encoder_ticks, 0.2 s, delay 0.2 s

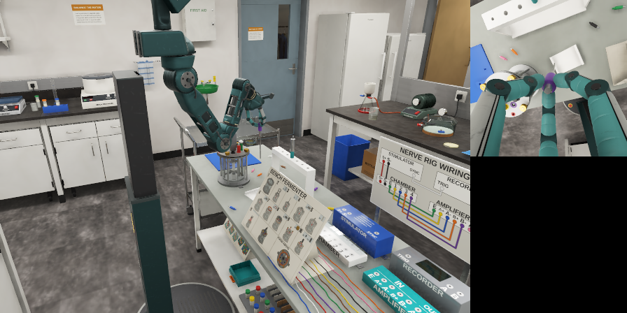R joints -16 24 134 14 -103 162, 490 137 400, 30 3 -95, -72 -65 -25, 13, tips 0 -15 152, 14 8 152, -12 7 152. Torso joints 836. Base. Camera -226 -1268 875, 35 85 -38, 92 -39 -2
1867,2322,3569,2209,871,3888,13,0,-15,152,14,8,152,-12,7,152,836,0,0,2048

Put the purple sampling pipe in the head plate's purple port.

1728,2307,3667,2217,774,3916,0,0,5,141,-11,-6,135,12,-8,135,836,0,0,2048
